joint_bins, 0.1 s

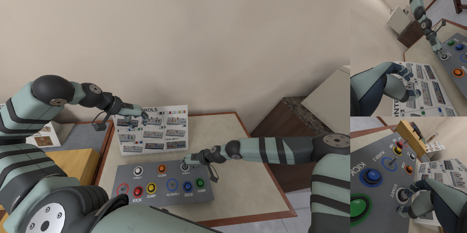R joints 100 25 50 118 17 3 -99, 343 5 887, 0 1 -100, -5 100 1, 34, tips 13 16 105, 20 62 105, 5 63 105, -8 34 56. L joints 103 81 115 132 77 -23 -76, 367 249 1130, -1 -1 -100, -65 76 0, 34, tips 13 -16 105, 20 -62 106, 5 -62 106, -8 -34 55. Torso joints 789. Base. Head 16 49. Camera 128 22 1519, 63 18 -76, 28 -96 0

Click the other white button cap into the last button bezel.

130 128 131 125 134 124 143 113 128 128 128 128 128 128 128 128 128 128 128 128 124 138 125 125 123 123 126 107 128 128 128 128 128 128 128 128 128 128 128 128 128 128 128 128 128 128
